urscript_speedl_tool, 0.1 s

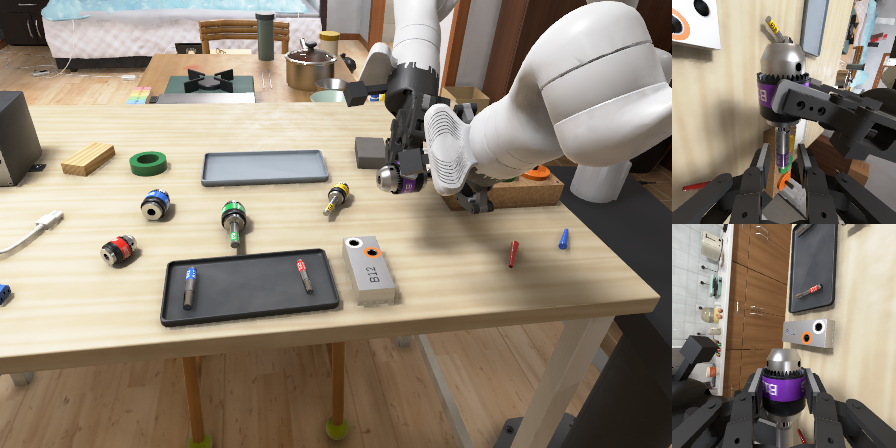R 105 294 572, -12 59 -80, -18 78 60, 42. L 171 285 563, -4 61 79, -18 -78 60, 30. Camera 413, 3 56 83, 100 -5 0

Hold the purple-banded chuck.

speedl(in_tool([0.029, 0.028, 0.006, -0.20, 0.05, 0.10]), a=5) # right
rq_move(158) # right
speedl(in_tool([-0.048, -0.015, -0.025, 0.05, 0.07, 0.09]), a=5) # left
rq_move(165) # left
